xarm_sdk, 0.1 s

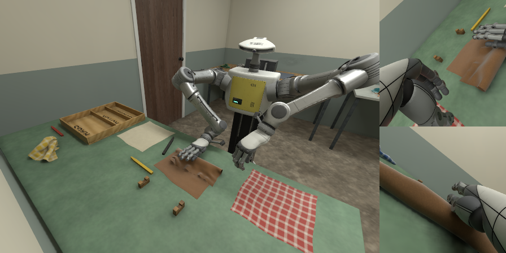R 678 -36 811, 62 -1 -79, 79 -2 62, 37, tips 31 107 98, 28 154 105, 5 166 110, -19 156 106. L 663 198 944, 0 0 -100, -89 45 0, 32, tips 15 -27 134, 25 -75 135, 6 -75 136, -11 -75 132. Base. Camera 1235 318 1410, -72 -49 -50, -58 82 3
right.set_servo_cartesian([677.5, -35.6, 811.3, 142.0, -0.2, 88.5])
right.set_gripper_position(306)
right.move_thumb(31.0, 106.6, 98.4)
right.move_index(28.4, 154.4, 104.6)
right.move_middle(5.0, 165.9, 110.3)
right.move_ring(-19.3, 156.5, 105.5)
left.set_servo_cartesian([663.3, 197.7, 944.0, 179.9, 0.0, -116.7])
left.set_gripper_position(260)
left.move_thumb(14.6, -26.8, 134.4)
left.move_index(25.0, -74.9, 135.4)
left.move_middle(6.4, -74.5, 135.6)
left.move_ring(-11.5, -74.9, 131.7)
base.move(0.0, 0.0, 0.0)

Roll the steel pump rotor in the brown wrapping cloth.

right.set_servo_cartesian([663.6, -35.5, 810.4, 142.0, 0.0, 88.5])
right.set_gripper_position(337)
right.move_thumb(29.9, 103.4, 101.9)
right.move_index(28.6, 154.0, 105.4)
left.set_gripper_position(259)
left.move_thumb(14.8, -26.1, 134.4)
left.move_index(25.0, -74.5, 135.3)
left.move_middle(6.4, -74.7, 135.6)
left.move_ring(-11.5, -75.3, 131.7)
base.move(0.0, 0.1, 0.0)
